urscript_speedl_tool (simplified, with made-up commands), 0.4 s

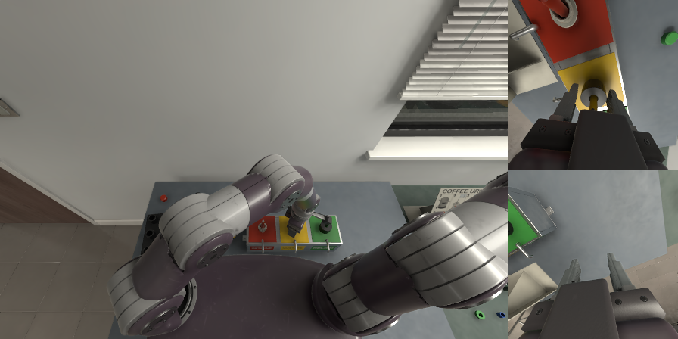R 436 753 164, 1 100 1, 96 0 -28, 52. L 153 813 302, 0 100 -1, 48 1 87, 55. Base. Head 0 55. Camera 1736, 0 82 57, 100 0 0

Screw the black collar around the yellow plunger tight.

right: speedl(in_tool([0.000, 0.000, 0.000, 0.00, 0.00, 0.00]), a=5)
right: rq_move(114)
left: speedl(in_tool([0.000, 0.000, 0.000, -0.01, 0.00, -1.80]), a=5)
left: rq_move(106)
set_base([0.000, 0.000, 0.000])
set_head([0.00, 0.00])
